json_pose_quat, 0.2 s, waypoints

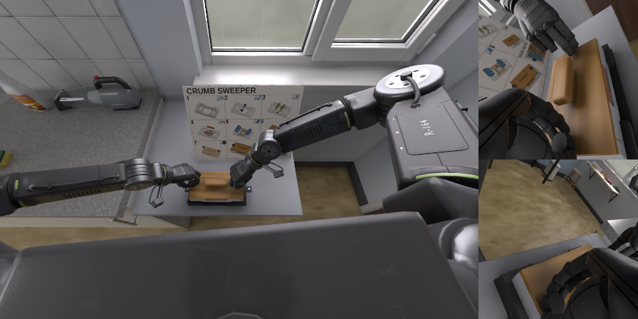R 324 -30 74, 0 -2 -100, -36 93 -2, 18, tips 12 23 104, 20 53 105, 6 55 105, -8 34 52, -17 33 47. L 339 151 75, 0 0 -100, -43 90 0, 18, tips 13 -24 104, 20 -54 105, 5 -56 105, -8 -33 51, -18 -33 46. Base. Head -5 62. Camera 117 -4 652, 47 -4 -88, -9 -100 0
{"right": {"position": [0.324, -0.030, 0.074], "rotation": [0.001, 0.181, -0.983, 0.009], "gripper": 0.018, "thumb": [0.012, 0.023, 0.104], "index": [0.020, 0.053, 0.105], "middle": [0.006, 0.055, 0.105], "ring": [-0.008, 0.034, 0.052], "little": [-0.017, 0.033, 0.047]}, "left": {"position": [0.339, 0.151, 0.075], "rotation": [0.000, -0.223, 0.975, 0.000], "gripper": 0.018, "thumb": [0.013, -0.024, 0.104], "index": [0.020, -0.054, 0.105], "middle": [0.005, -0.056, 0.105], "ring": [-0.008, -0.033, 0.051], "little": [-0.018, -0.033, 0.046]}, "base": [0.000, 0.000, 0.000], "head": [-0.087, 1.080]}

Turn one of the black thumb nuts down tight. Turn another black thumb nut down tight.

{"right": {"position": [0.323, -0.030, 0.075], "rotation": [0.001, 0.052, -0.999, 0.002], "gripper": 0.004, "thumb": [0.013, 0.032, 0.101], "index": [0.019, 0.046, 0.103], "middle": [0.004, 0.047, 0.102], "ring": [-0.008, 0.034, 0.051], "little": [-0.017, 0.033, 0.046]}, "left": {"position": [0.340, 0.151, 0.074], "rotation": [0.000, -0.063, 0.998, 0.002], "gripper": 0.003, "thumb": [0.013, -0.037, 0.101], "index": [0.019, -0.048, 0.104], "middle": [0.005, -0.050, 0.103], "ring": [-0.008, -0.033, 0.050], "little": [-0.017, -0.033, 0.045]}}
